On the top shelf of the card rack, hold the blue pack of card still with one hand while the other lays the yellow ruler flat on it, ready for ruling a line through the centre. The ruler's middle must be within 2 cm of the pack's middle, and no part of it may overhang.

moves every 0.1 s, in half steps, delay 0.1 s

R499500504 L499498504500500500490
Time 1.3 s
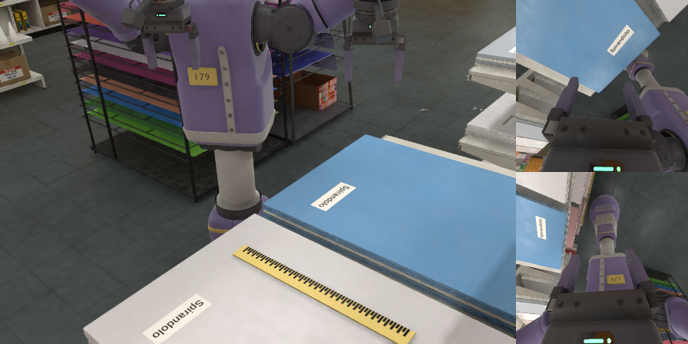C530 R457573469500600500403500523068e410535498 L540580460500600500403500522068e561542512

L504508510499494499500
R497498503 L515522517494482497500
L527542523491476497500
L539564529491476497500e518530542
L543578516491476497500e511518532
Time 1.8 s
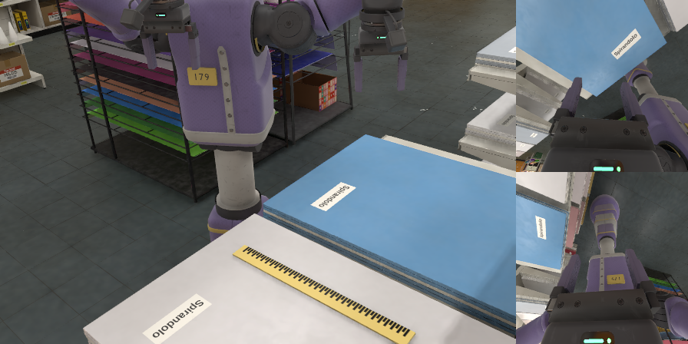C530 R457573469500600500403500523068e410535498 L546590464502600495400502507058e565548519

L539584494491476497500
L529580464493476496500
L514570436493476496500
L497556422493478496500
L483540420491478495500
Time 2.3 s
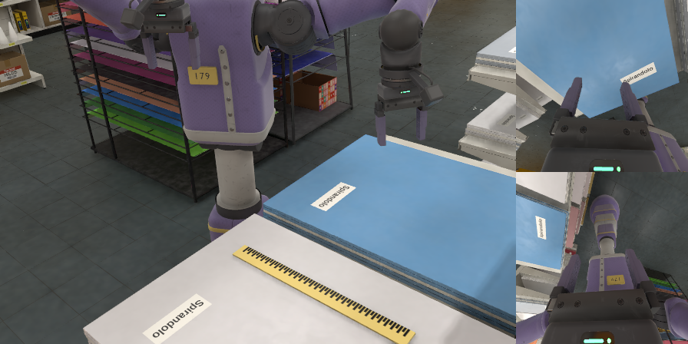C530 R457573468500600500403500523068e410535498 L552611451506599489401504484058e567558510

L477532423490476496500e490650415
L470530421490474499500e460652409
L457524415490474499500
L447520413491476497500
L440520415491476495500
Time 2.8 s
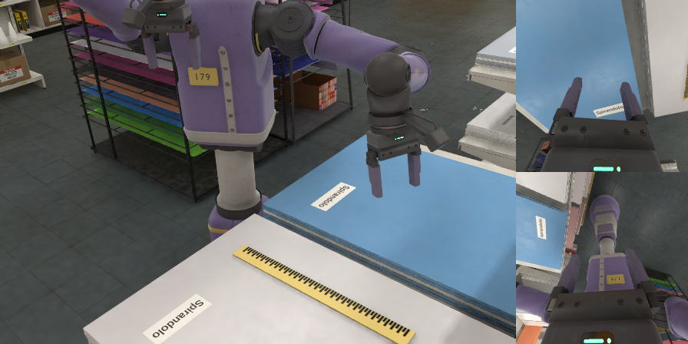C530 R457573469500600500403500523068e410535498 L544618430511598484407504464058e560586491

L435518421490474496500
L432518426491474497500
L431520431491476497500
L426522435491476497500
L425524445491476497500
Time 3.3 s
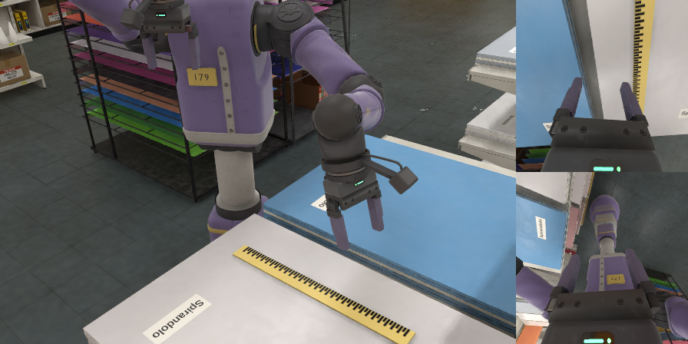C530 R457573469500600500403500523068e410535498 L524624406519596480419504441058e531591468

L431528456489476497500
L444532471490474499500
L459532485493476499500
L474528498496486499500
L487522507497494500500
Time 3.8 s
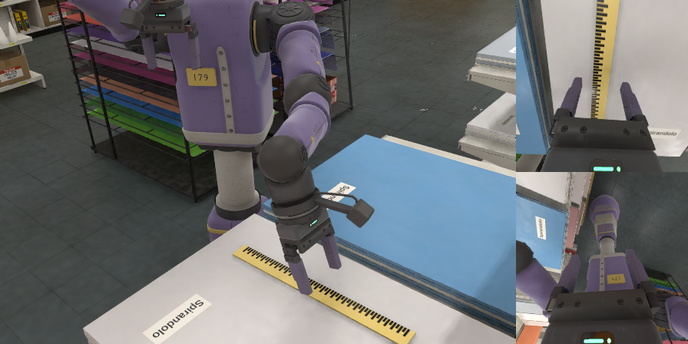C530 R457573469500600500403500523068e410535498 L511632396526594477433501426058e511586463

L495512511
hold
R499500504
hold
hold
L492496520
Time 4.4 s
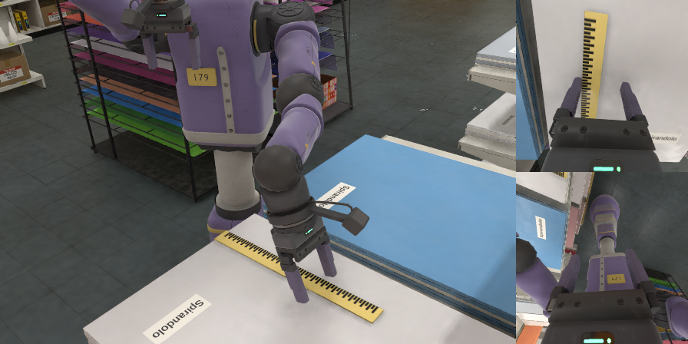C530 R457573469500600500403500523068e410535498 L510634396526594477434500425058e509586463

L484494531
L477492542
L473492546
L474494544
L478498537
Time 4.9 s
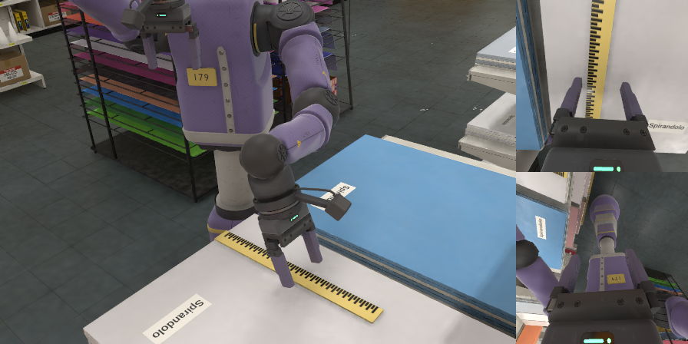C530 R457573469500600500403500523068e410535498 L505633404526594477433500425058e516594466

L484504526
L490506516500498500500
L495504509
hold
hold
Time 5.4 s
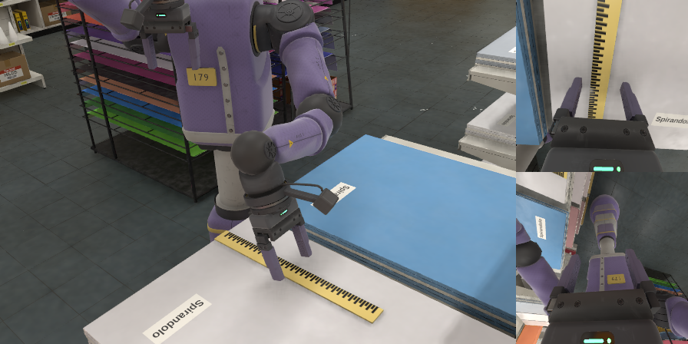C530 R457573469500600500403500523068e410535498 L502634408526594477434500425058e518598468

hold
hold
L499498507
L497496509
L497496509
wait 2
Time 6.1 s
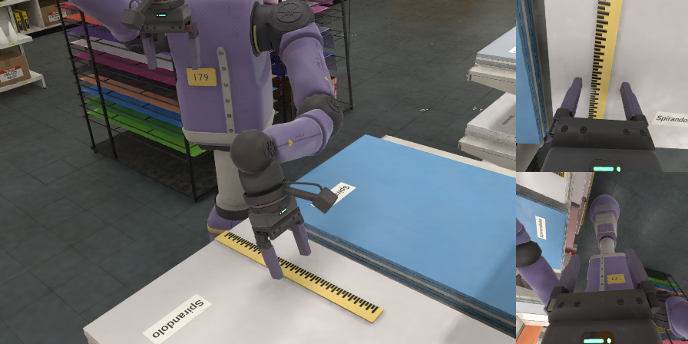C530 R457573469500600500403500523068e410535498 L502634409526594477434500425058e518598468

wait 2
L499502504
L499506504
L499506507
L499506507
L499506504
L499506504
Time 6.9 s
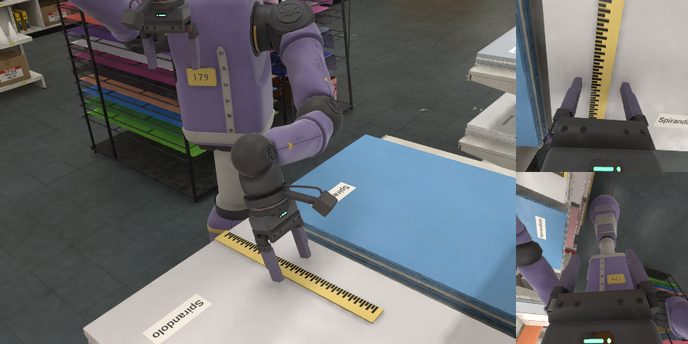C530 R457573469500600500403500523068e410535498 L502636409526594477434500425058e518599468

L499504504
L499504504
L499504504
L497504506
L499498504
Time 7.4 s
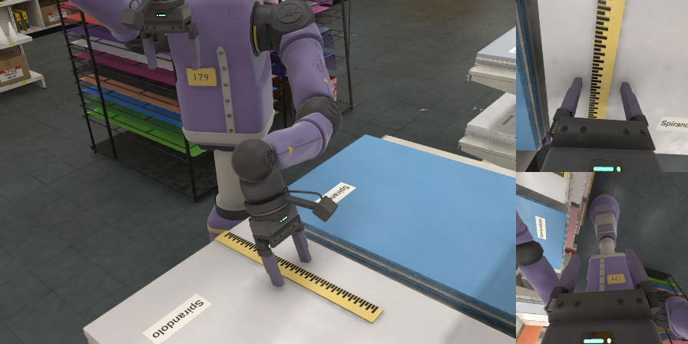C530 R457573469500600500403500523068e410535498 L502637409526594477434500425058e518600469

hold
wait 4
L499498507500500500460
L499498507500500500460
L499498504500500500460
L499498504500500500460
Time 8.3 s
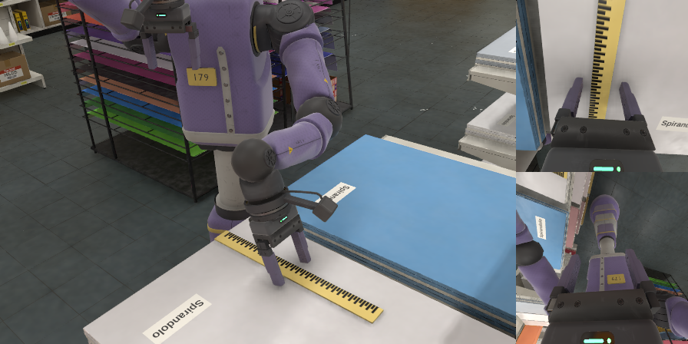C530 R457573469500600500403500523068e410535498 L502637409526594477434500425041e518600469

L499498504500500500466
hold
hold
hold
L502486507
R502502504499500499460 L504474510
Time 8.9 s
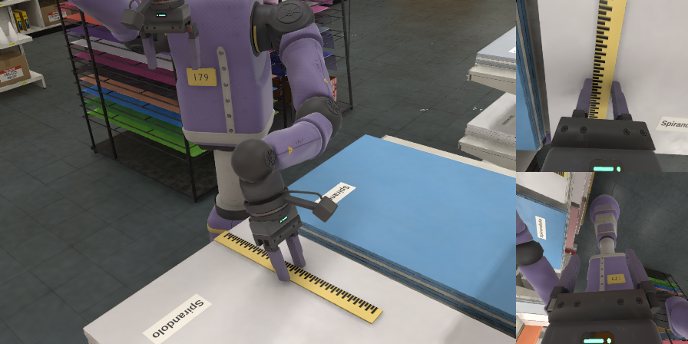C530 R457573469500600500403500523068e410535498 L502636409526594477434500425029e518599468

R513512504498500493460 L516466518
R528524505497500486460 L530462526
R548542505495500482460 L547466537
R567558503495500482462 L562474548
R575566503495500482500 L573480554
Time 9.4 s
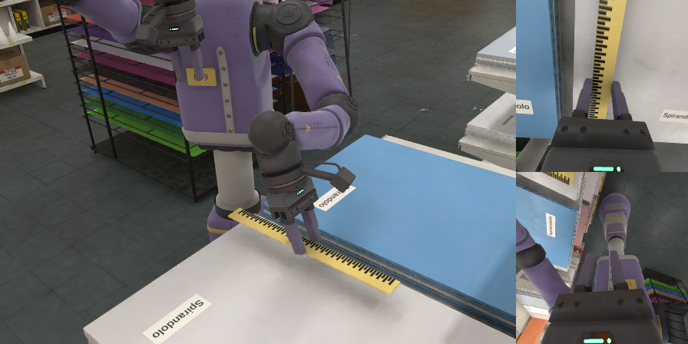C530 R465580469510599498403511522016e410538496 L510628415525594477434499425029e526600471

R576570504495500482500 L578486555e580488538
R575572503495500482500 L576492556501500499500e589470543
R574572504495500482500 L576496559e583468552
R572574503495500482500 L576500559
R569576503497500480500 L576500559
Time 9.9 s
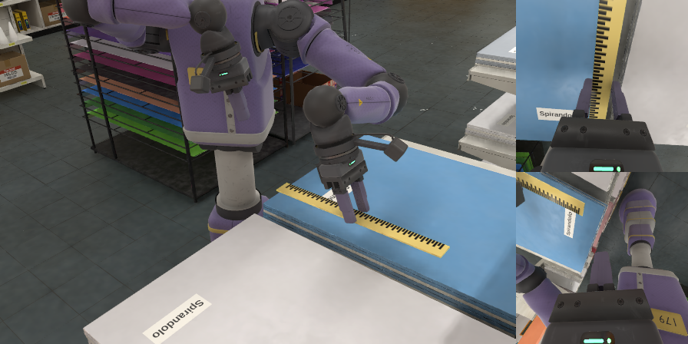C530 R489602468528596494407528522000e422548486 L534626431526594477433500425029e554594487

R567578503495500479500e546544478 L576502559500500500500
R564578503494500480500 L576504556
R558580503495500482500 L570506554
R550580503495500482500 L562506548500502500500
R535572503494500480500 L552506541e502400530
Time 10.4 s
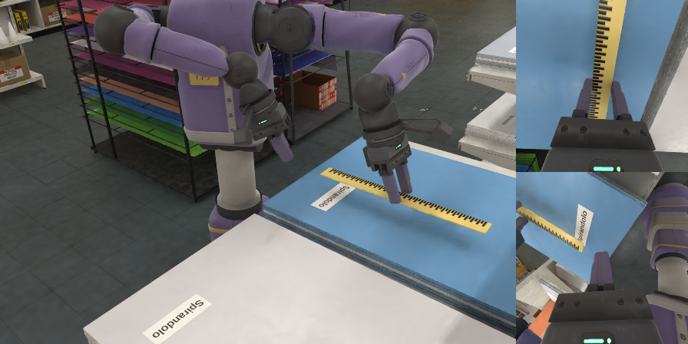C530 R505622468542590491412543520000e432558482 L553628444526594477433500426029e567575502

R521558504494500483500 L545504537500500500500e496438524
R509544503497500489500 L536506532e495462514
R503530503 L530510526
R500520503499502499500 L520510517
R497512503 L510508510
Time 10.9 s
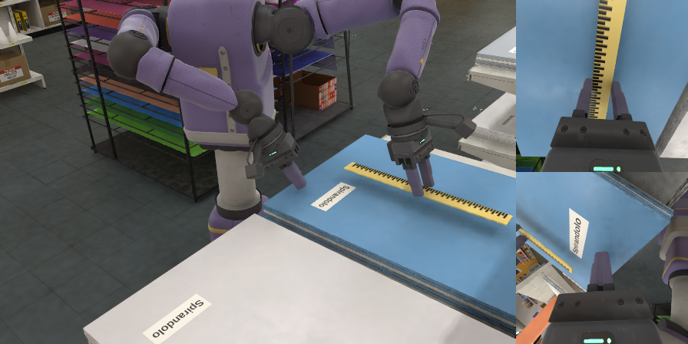C530 R510636468552585488417553519000e436569480 L564631452525594477433500426029e566556508

R497508503 L502506507
R496506504
L499498504
R499506504
hold
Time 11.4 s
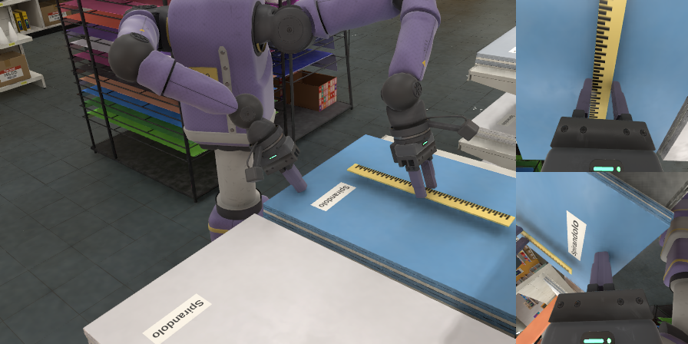C530 R510637468552585488418553519000e436570480 L565632452525594477433500426029e566556508

L497498503
L499500501
L499508501
L499516504
L499516504
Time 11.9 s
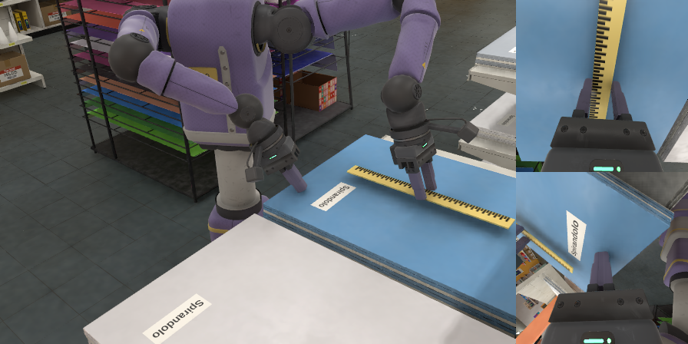C530 R510637468552585488418553519000e436570480 L565634452525594477433500426029e566557507

L499514504
L497512503
L497508503
hold
hold
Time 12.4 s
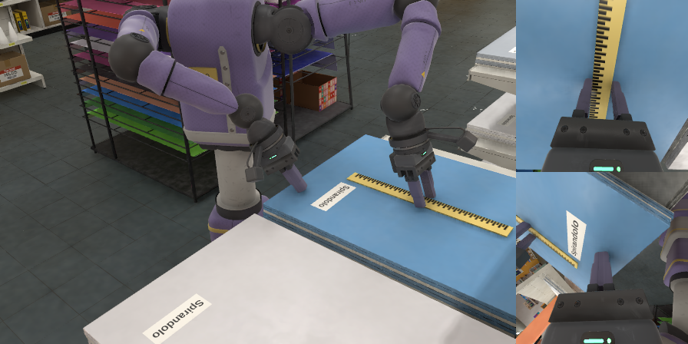C530 R510637468552585488418553519000e436570480 L565637452526594477433500426029e567560507

L499498504
hold
L497498503500500500521
hold
hold
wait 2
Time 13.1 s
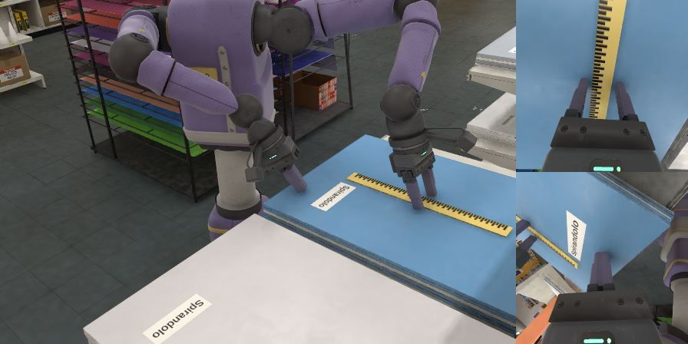C530 R510637468552585488418553519000e436570480 L565637452525594477433500426049e567560507

hold
L499496504500500500518
L499482504
L497466506
L493448510
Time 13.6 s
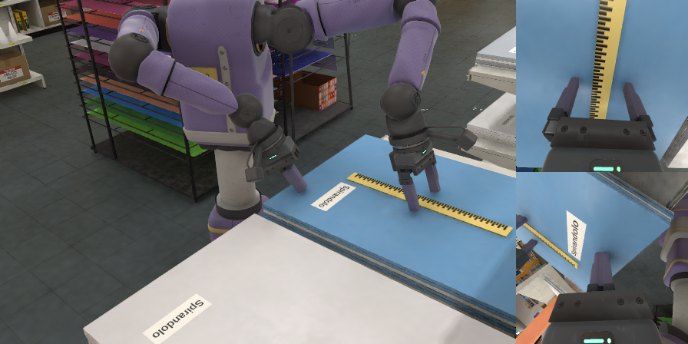C530 R510637468552585488418553519000e436570480 L564635452525594477433500426068e566557508

L490434516
L485430522
R499504504 L482434524
R497490506 L483450520
R496472507500500500540 L488468516
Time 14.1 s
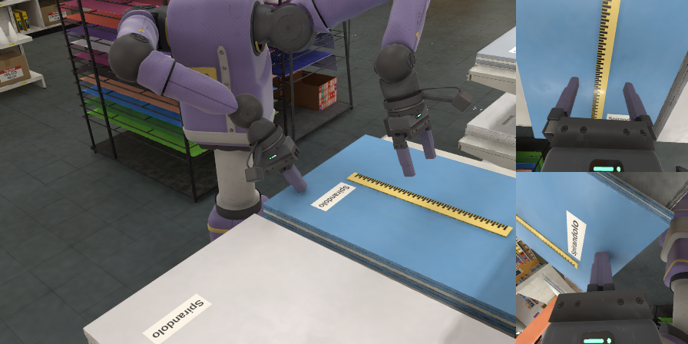C530 R510637468552585488418553519000e436569480 L561618457526594477433500426068e562544515

R490448510500500500540 L492482511
R483432515500500500540
R478428520500500500540e476450508
R476434525500500500540e476450510
R482450522500498500530
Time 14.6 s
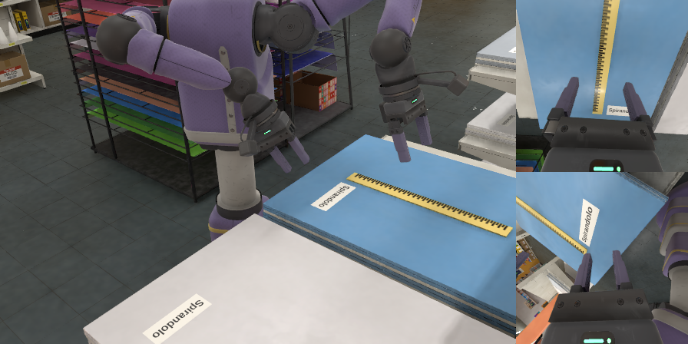C530 R507621471552585488418553520045e430557482 L560615458525594477433500426068e562543517

R486468514
R492484509500500500500
hold
hold
hold
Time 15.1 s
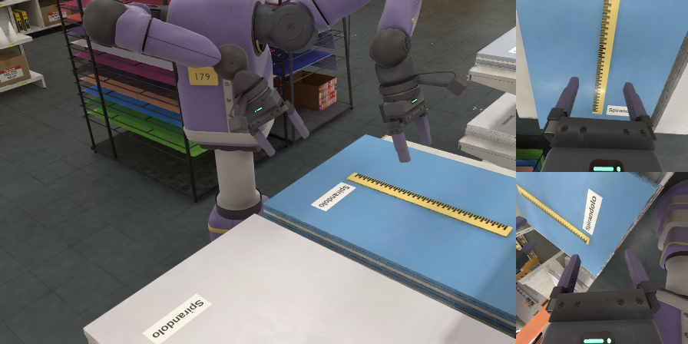C530 R505615473552585488417553519068e428554483 L560615458525594477433500426068e562543517

hold
hold
R497500506
R496498507
R496498507
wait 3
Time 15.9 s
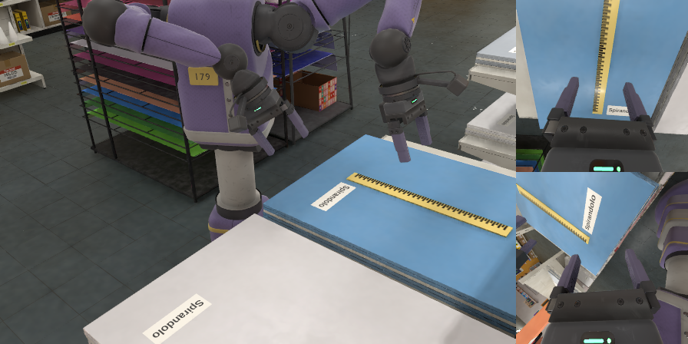C530 R504615474552585488417553519068e428554483 L560615458525594477433500426068e562543517

hold
hold
hold
hold
hold
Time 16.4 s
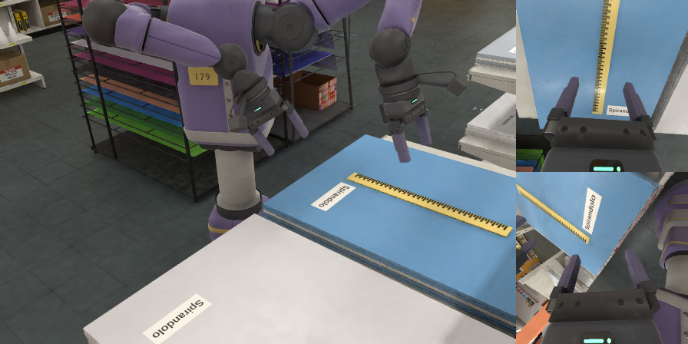C530 R504615474552585488417553519068e428554483 L560615458525594477433500426068e562543517

hold
hold
hold
hold
hold
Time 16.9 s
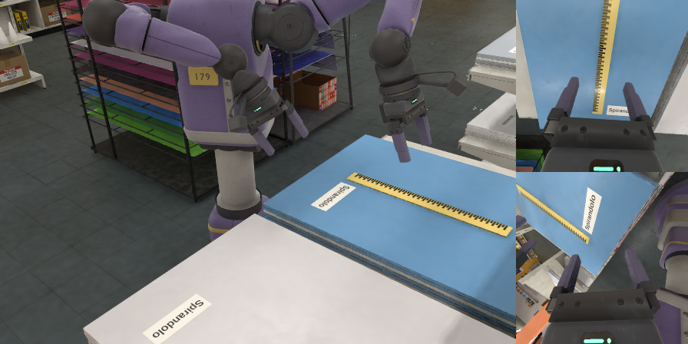C530 R504615474552585488417553519068e428554483 L560615458525594477433500426068e562543517

done
